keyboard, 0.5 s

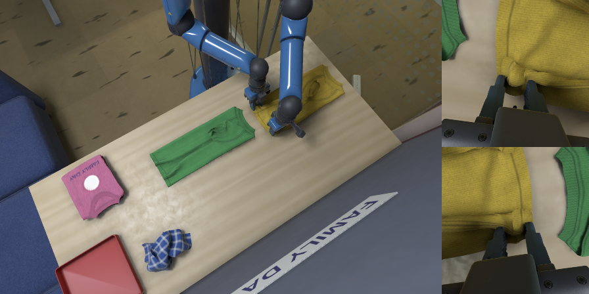R 153 975 488, 10 98 -14, -85 1 -52, 30. L 231 975 370, 0 100 -1, 85 1 52, 30. Base. Camera 993, 0 96 29, 100 0 0

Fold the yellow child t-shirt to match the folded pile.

R> x14 L> x14
